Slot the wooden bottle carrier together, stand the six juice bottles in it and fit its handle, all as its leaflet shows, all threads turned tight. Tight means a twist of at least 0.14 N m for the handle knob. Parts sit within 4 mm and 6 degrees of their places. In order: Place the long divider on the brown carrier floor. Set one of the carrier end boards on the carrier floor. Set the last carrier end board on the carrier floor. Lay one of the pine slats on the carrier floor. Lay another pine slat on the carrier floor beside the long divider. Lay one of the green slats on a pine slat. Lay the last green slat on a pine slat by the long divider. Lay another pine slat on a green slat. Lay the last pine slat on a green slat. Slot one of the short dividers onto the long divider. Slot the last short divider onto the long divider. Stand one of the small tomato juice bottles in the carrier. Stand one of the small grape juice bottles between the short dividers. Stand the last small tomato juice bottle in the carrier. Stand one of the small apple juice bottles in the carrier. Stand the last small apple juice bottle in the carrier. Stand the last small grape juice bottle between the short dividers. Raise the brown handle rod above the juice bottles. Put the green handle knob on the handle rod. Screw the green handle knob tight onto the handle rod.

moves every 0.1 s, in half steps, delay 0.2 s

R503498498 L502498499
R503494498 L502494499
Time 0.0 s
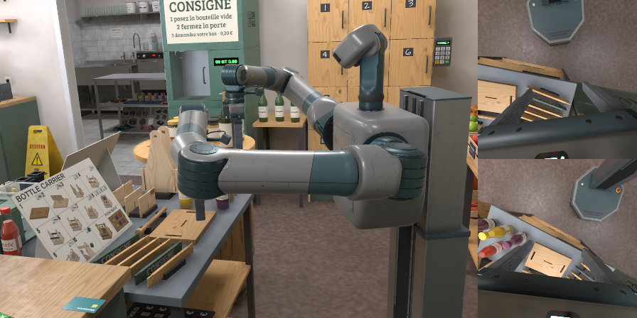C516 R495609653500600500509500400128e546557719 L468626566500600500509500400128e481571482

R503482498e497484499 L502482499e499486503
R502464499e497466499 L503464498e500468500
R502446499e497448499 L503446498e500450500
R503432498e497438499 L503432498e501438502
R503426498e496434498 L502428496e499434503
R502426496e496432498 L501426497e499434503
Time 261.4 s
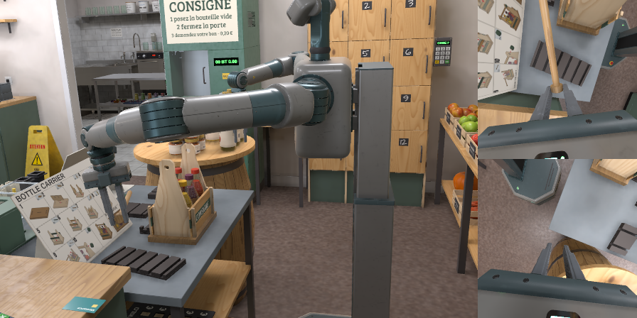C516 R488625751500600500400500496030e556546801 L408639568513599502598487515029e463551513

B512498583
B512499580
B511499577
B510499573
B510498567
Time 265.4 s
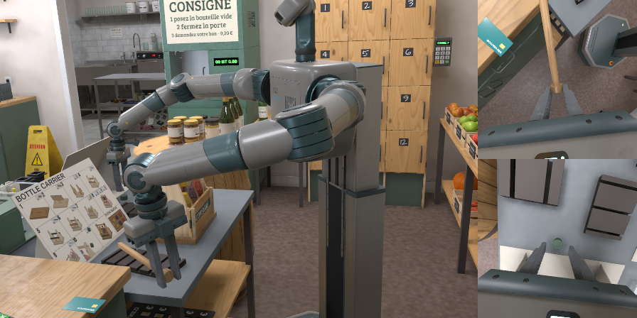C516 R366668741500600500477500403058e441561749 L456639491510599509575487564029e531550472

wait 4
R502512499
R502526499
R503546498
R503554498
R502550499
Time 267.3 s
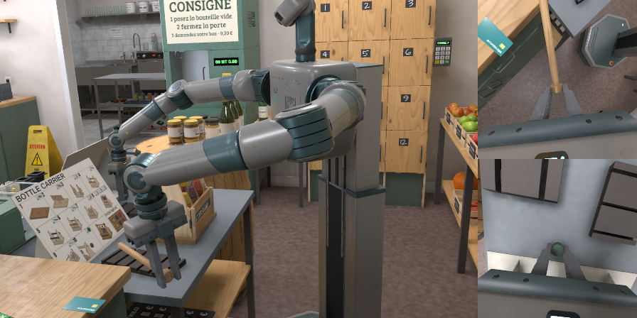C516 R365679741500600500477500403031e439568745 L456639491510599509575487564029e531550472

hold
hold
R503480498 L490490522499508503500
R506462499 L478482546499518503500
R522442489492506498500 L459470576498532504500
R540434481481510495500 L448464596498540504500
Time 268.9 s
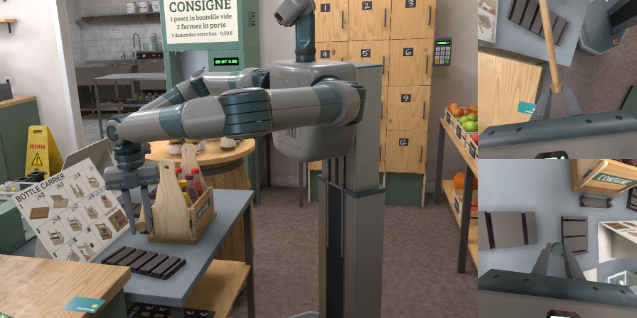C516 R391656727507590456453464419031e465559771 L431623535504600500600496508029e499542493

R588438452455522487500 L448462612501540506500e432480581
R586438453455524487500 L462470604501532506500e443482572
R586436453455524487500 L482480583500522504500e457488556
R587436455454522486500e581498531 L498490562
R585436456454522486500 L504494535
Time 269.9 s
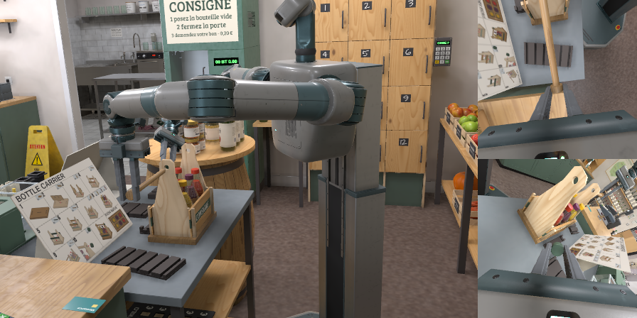C516 R424633710499549413426441468031e499557786 L420615564500600500597500476029e485538509

R582436462455522487500e593512514
R582436462455522487500e595520511
R583436464455522487500
R580436462456522489500
R567446455462520490500
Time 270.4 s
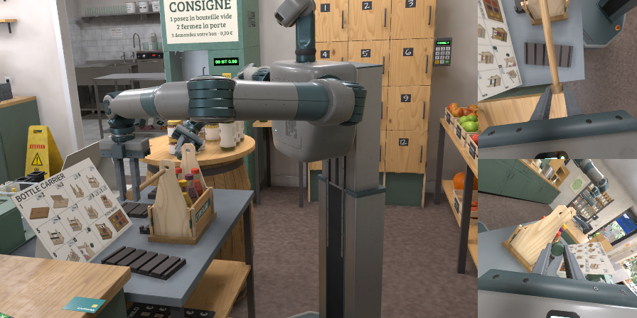C516 R440621702487521403418442498031e518559789 L420615564500600500597500476029e485538509

R549456445470516492500
R527470444480508493500
R510484450 L502498499
R501492467
R500496481500500500500
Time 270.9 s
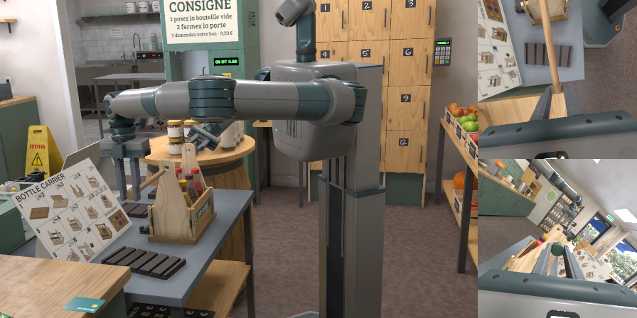C516 R450613693477501403416449520031e529564789 L420615564500600500597500476029e485538509

hold
R503498498
hold
hold
hold
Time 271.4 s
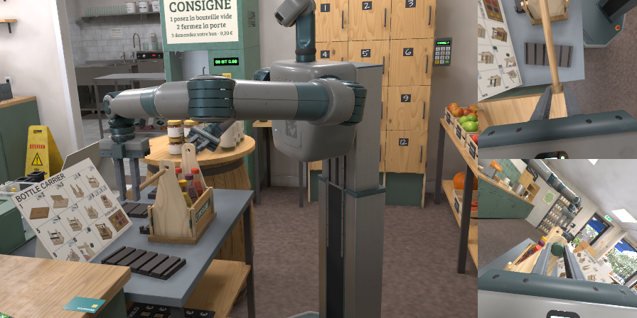C516 R450612690477500403416450520031e528564789 L420615564500600500597500476029e485538509

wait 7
R502498499
hold
L503496498
hold
hold
L504498500502500499500
L506498506
L506500510503498498500
L505498513
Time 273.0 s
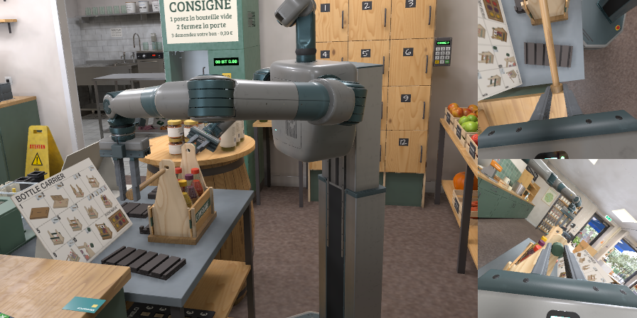C516 R450612690477500403416450520031e528564789 L420615564500600500597500476029e485538509

L507498515
L507498515500500500500
L508498514
L507498515
L507498515
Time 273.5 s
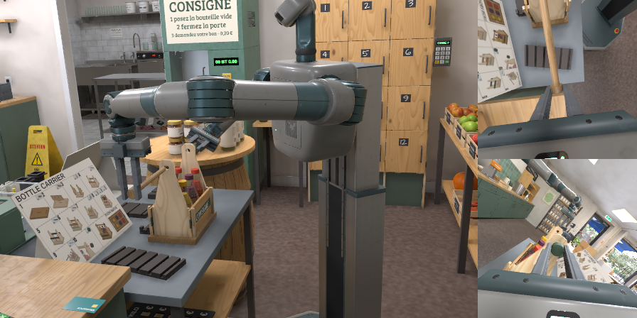C516 R450612690477500403416450520031e528564789 L421615567501600501597500477029e485539511

L507498515
L507498515
L507498515
L507498515
L507498515
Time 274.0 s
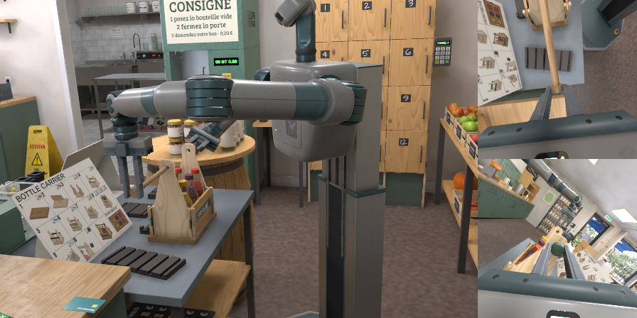C516 R450612690477500403416450520031e528564789 L421615570501600501597500477029e484538512

L507498515
L507496515
L507498515
L505498513
L505498509
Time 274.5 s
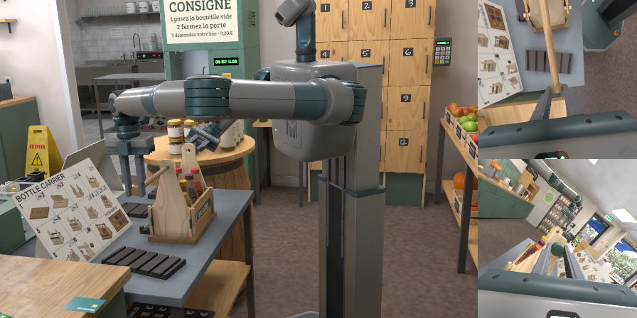C516 R450612690477500403416450520031e528564789 L422615573501600501597500477029e483538513

hold
hold
hold
L508498516
L512498535
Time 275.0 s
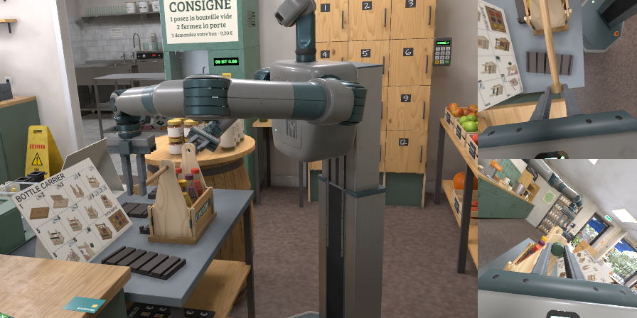C516 R450612690477500403416450520031e528564789 L422615574501600501597500477029e482538514

L516498558
L521496574
L524498583
L525498588
L525498588
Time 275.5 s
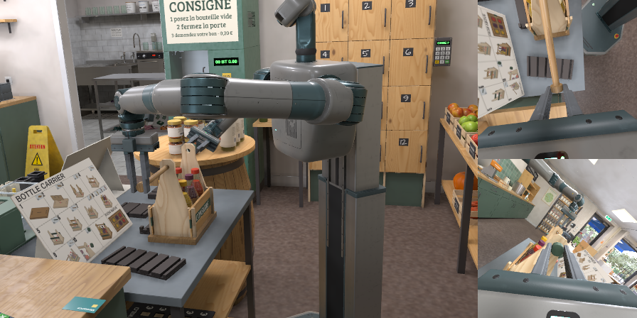C516 R450612690477500403416450520031e528564789 L424615583501600501597500477029e479538519

R503498498 L525498588e472492559
L526498590
L526498590
L526498590
L525498588
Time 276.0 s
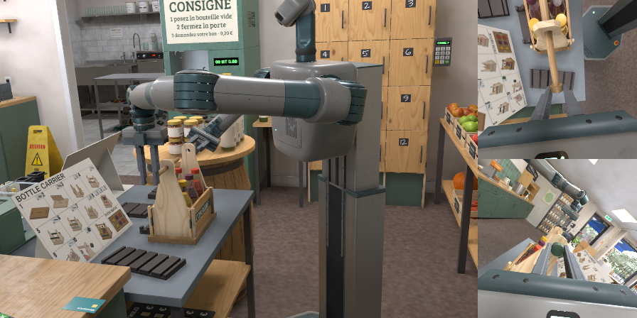C516 R450612690477500403416450520031e528564789 L429615601501600501597500477029e474536530

L523498577
L519498563
L513496541
hold
hold
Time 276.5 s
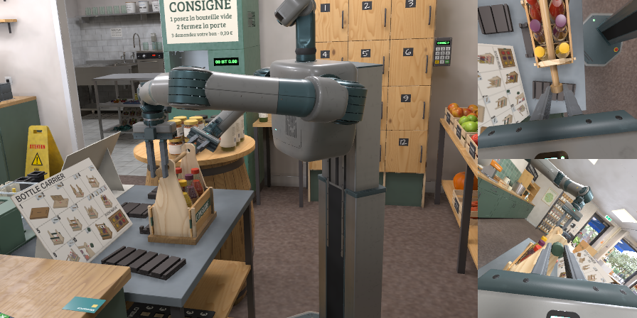C516 R450612690477500403416450520031e528564789 L432615616501600501597500477029e470536541

hold
hold
L504498502
L506498506
L505498509
L507498512
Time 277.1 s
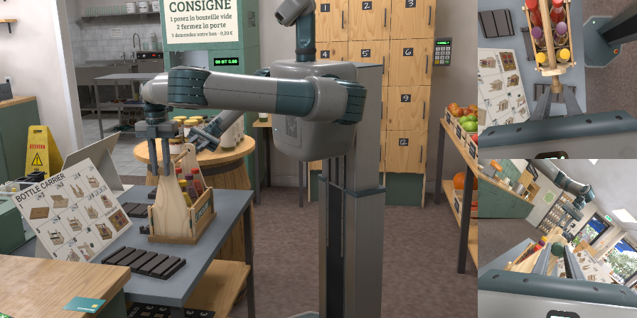C516 R450612690477500403416450520031e528564789 L433615618501600501597500477029e470536542

L505498513
L507498515
L507498515
L507498515
L507498515
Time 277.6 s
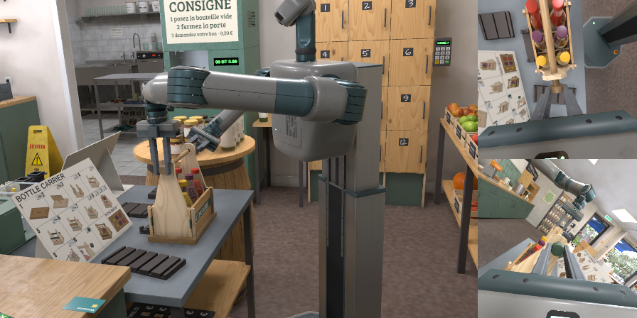C516 R450612690477500403416450520031e528564789 L434615621501600501597500477029e469536544

L507498515
L507498515
L507498515
L505498513
L507496512
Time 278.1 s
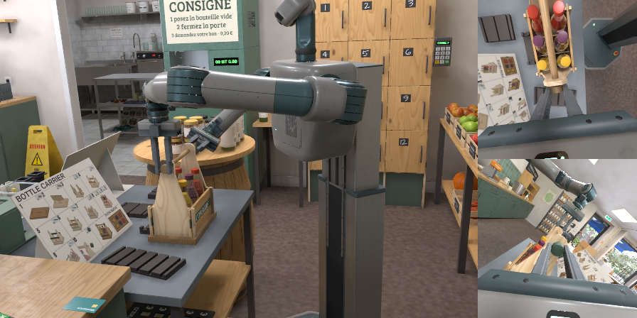C516 R450612690477500403416450520031e528564789 L434615624501600501597500477029e469536547

L505496509
hold
hold
hold
hold
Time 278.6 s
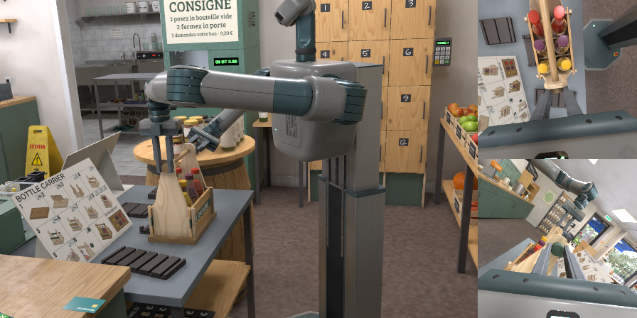C516 R450612690477500403416450520031e528564789 L435615626501600501597500477029e468536548

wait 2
R501498497
R500498496
R499496491
R500496488
R500496484
R500498484
R500498484
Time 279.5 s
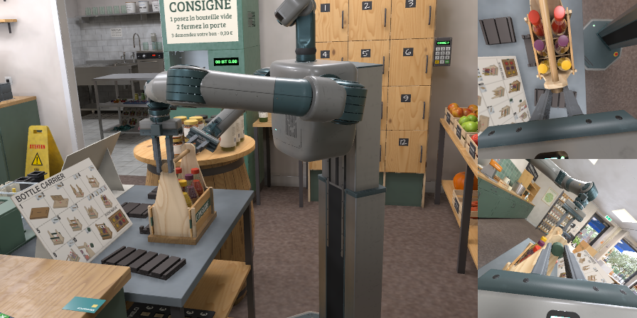C516 R449612688477500403416450520031e527565789 L435615626501600501597500477029e468536548

R498498485
hold
hold
R502498496
hold
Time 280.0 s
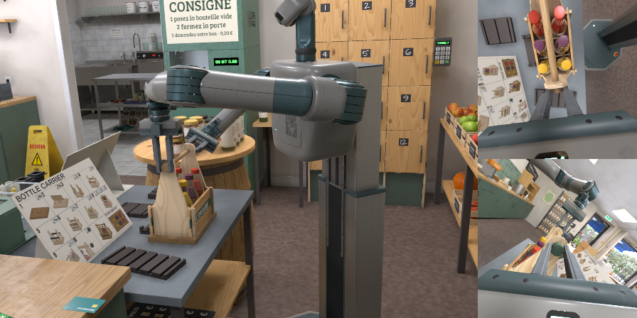C516 R449612686477500403416450520031e525565789 L435615626501600501597500477029e468536548

hold
R502498496
R501498495499500494500
R501498495489500458500
R501498495480500416500
R501498495472500384500
R503498493468500368500
R503498493466500362500
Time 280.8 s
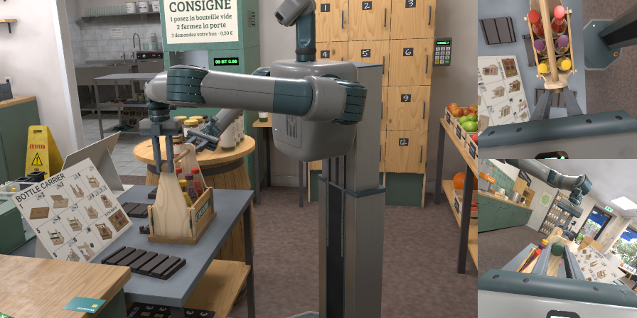C516 R449612686477500403404482523031e521561789 L435615626501600501597500477029e468536548

R502498496467500359500
R502498496466500357500
R502498496466500357500
R504496495466502357500
R501496495467500359500e466474494
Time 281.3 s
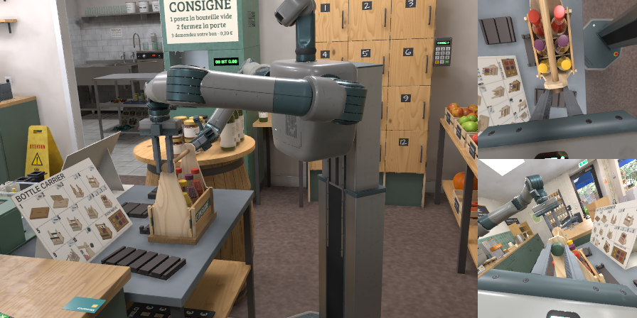C516 R449612686477500403432571516031e511551789 L435615626501600501597500477029e468536548

R501496495467500359500
R502496496467500359500
R502498496466500357500
R502498496466500357500
R502498496466500357500
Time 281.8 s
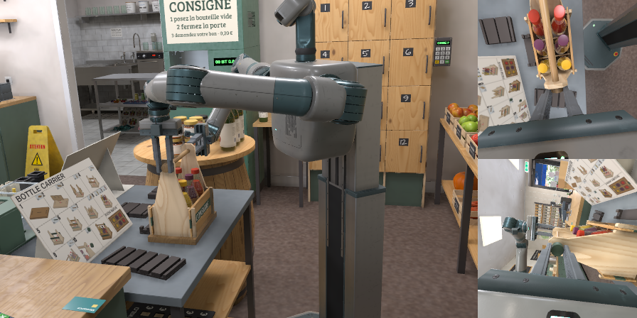C516 R449612686477500403520598495031e505546787 L435615626501600501597500477029e468536548

R502498496466500357500
R502498496467500359500
R502496496467500359500e483494494
R502496496467500359500
R502496496466500357500
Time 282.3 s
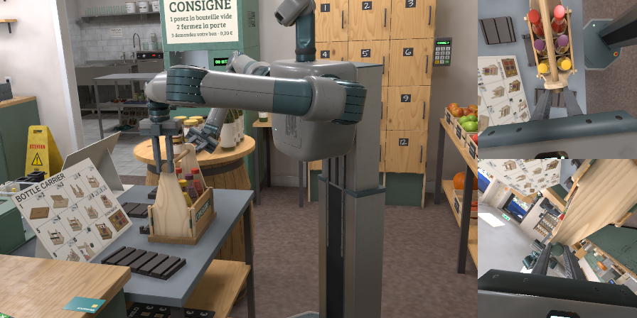C516 R449612686477500403590537479031e500543786 L435615626501600501597500477029e468536548

R502498496466500357500
R502498496466500357500
R501498497466500357500
R501498497466500357500
R502498496467500359500
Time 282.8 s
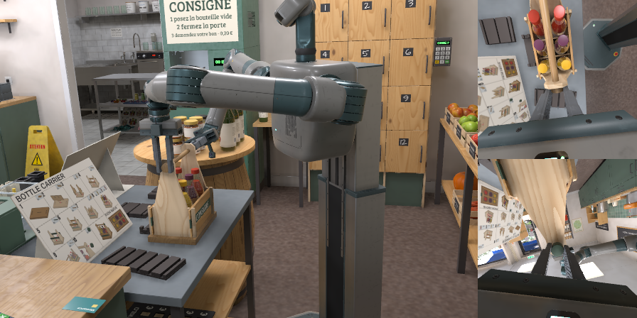C516 R449612686477500403580443481031e496540785 L435615626501600501597500477029e468536548

R502498496467500359500
R502498496467500359500
R502500496466500357500e483498494
R502500496466500357500
R502498496467500359500
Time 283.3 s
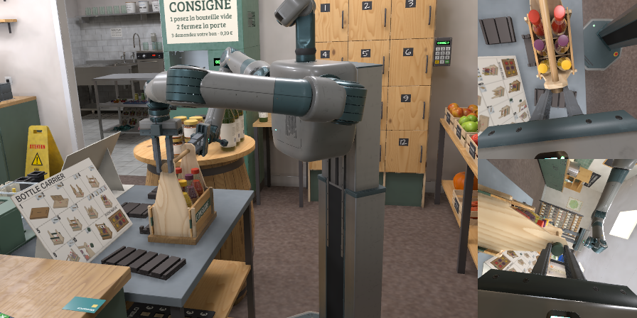C516 R449612686477500403498400500031e493538783 L435615626501600501597500477029e468536548

R502498496467500359500
R502498496468500365500
R502498496475500401500
hold
R502498496495500475500
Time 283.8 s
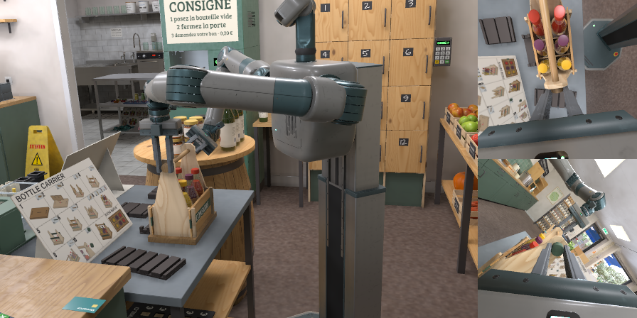C516 R449612686477500403421442519031e490537782 L435615626501600501597500477029e468536548

hold
hold
hold
R502498496500500500510
hold
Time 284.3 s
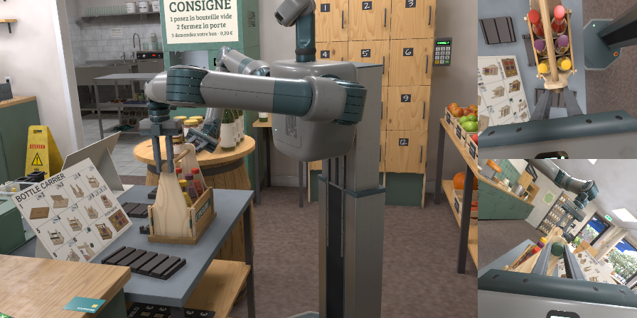C516 R449612686477500403415451520031e489537782 L435615626501600501597500477029e468536548

hold
hold
R503498498502500508500
R503498501511502545500
R503498501522502587500e512512504
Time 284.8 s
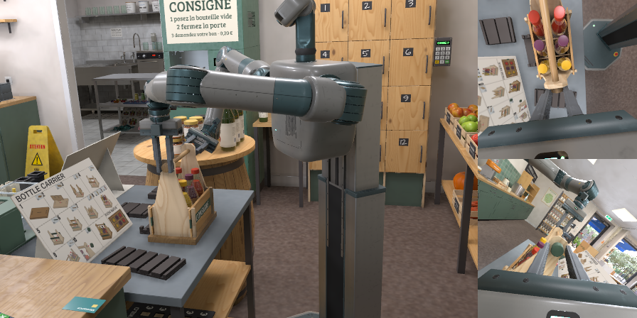C516 R449612685477500403415451520041e489537782 L435615626501600501597500477029e468536548

R503498501529500622500
R503498498534500638500
R503498498535500644500 L503498498
R503498498535500644500 L502498496
R503498498536500646500 L501498495
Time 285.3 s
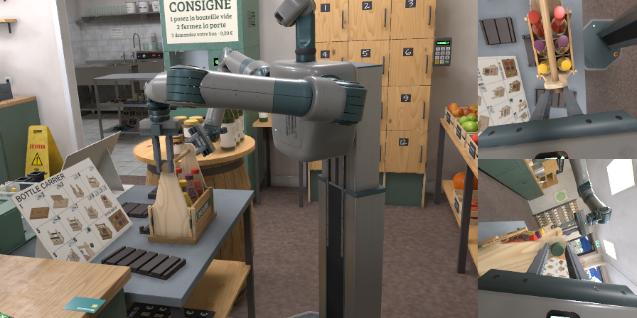C516 R449612685477500403472404507041e492538783 L435615626501600501597500477029e468536548

R503498498536500646500e519514508 L501498495
R502498499536500646500
R502498499536500646500 L502498496
R503498501536500646500
R504498500535500647500
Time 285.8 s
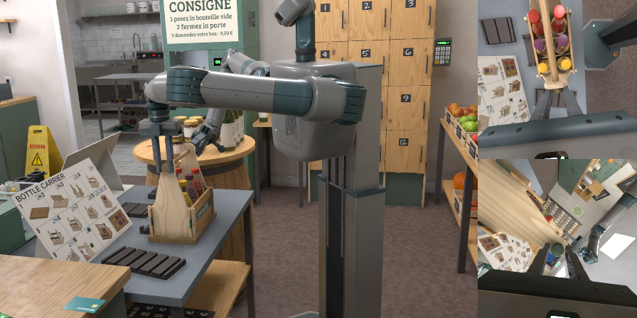C516 R449612685477500403565425485041e495540784 L435615625501600501597500477029e468536547

R503498498535500647500
R503498498535500647500
R502498499536500646500e520516507
R502498499536502646500
R503498498536502646500
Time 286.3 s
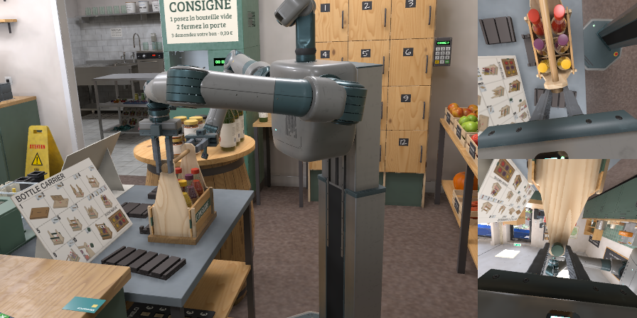C516 R449612685477500403596518477041e498542786 L435615625501600501597500477029e468536547

R503498498535500647500
R503498501535500647500
R503498501536500646500e522522506
R503498501536500646500
R503498498536500646500
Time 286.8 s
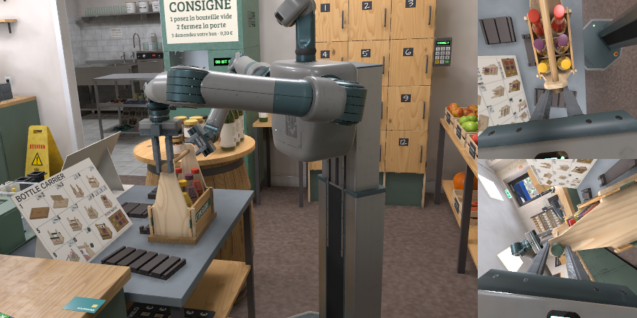C516 R449612685477500403534594492041e503546787 L435615625501600501597500477029e468536547

R503498498535500647500
R503498498535500647500e530530508
R502498499535500647500
R502496499536500646500
R503498498536500646500
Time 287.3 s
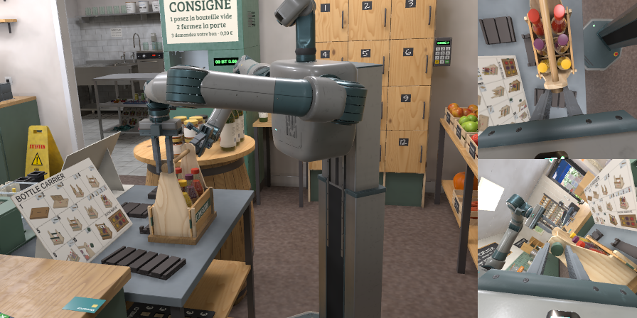C516 R449612685477500403440579514041e509550788 L435615625501600501597500477029e468536547

R503498498535500644500e546548503
R503498498533500645500
R502498499534500638500
R502498496524500602500
R501498495514500559500
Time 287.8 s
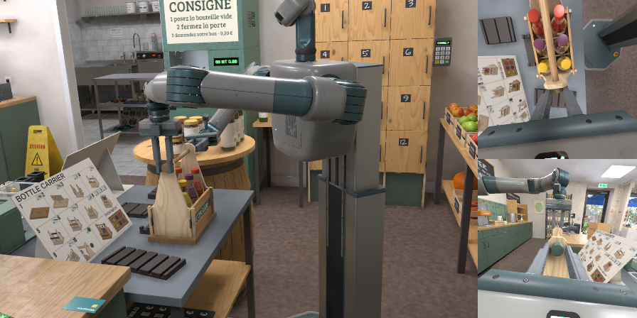C516 R449612685477500403403489523041e519559789 L435615625501600501597500477029e468536547

R503498493
hold
hold
R502498499500500500460
hold
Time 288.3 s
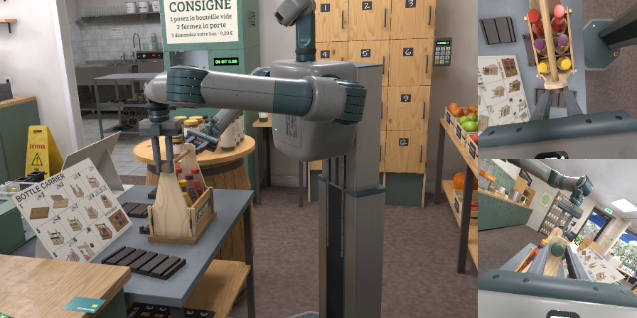C516 R449612685477500403410463522041e521563789 L435615625501600501597500477029e468536547

hold
hold
R503498498499500494500
R503498498490500457500
R503498498481500414500
R502498499471500378500
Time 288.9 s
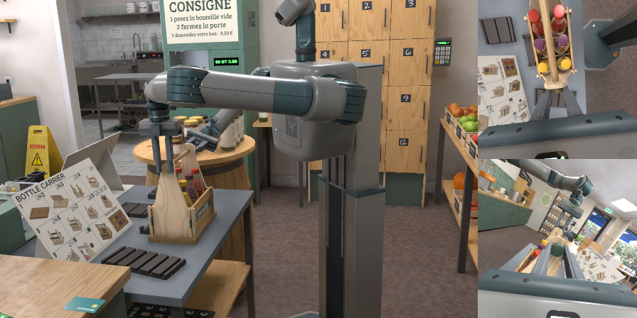C516 R449612685477500403408468522031e521562789 L435615625501600501597500477029e468536547

R502498499466500362500
R502498499466500357500
R502498499465500356500
R503498498465500356500
R503498498465500353500
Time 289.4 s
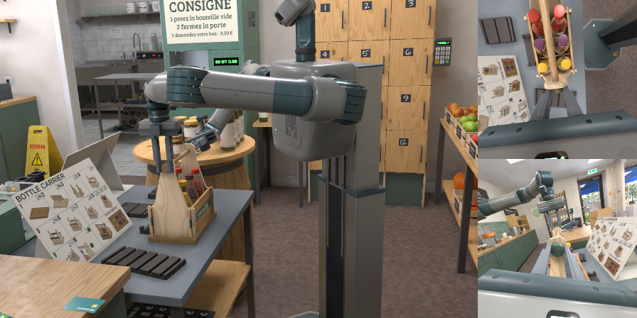C516 R448612685477500403419556519031e511552789 L435615625501600501597499477029e468536547

R503498498465500353500
R502498499465500353500
R503498501465500356500e473484493
R503498501465500356500
R503498501465500356500
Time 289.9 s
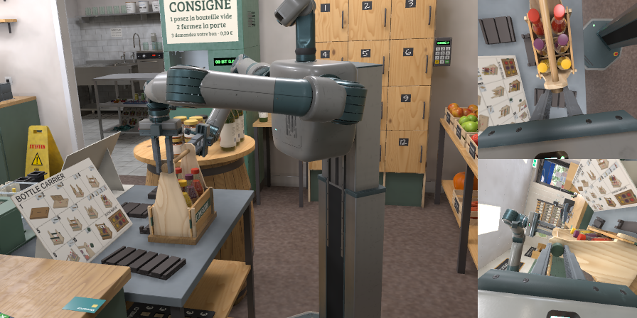C516 R448612684477500403505600499031e504547787 L435615625501600501597500477029e468536547

R503498501465500353500
R502498499465500353500
R502498499465500353500
R503498498465500353500
R504498500465500353500
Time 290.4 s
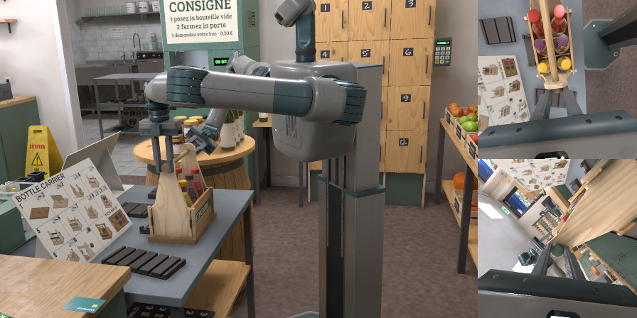C516 R448612685477500403585548480031e499543786 L435615625501600501597500477029e468536547

R504498500467500355500e485492495
R503498501465500356500
R503498501465500356500
R503498501465500353500
R503498501465500353500
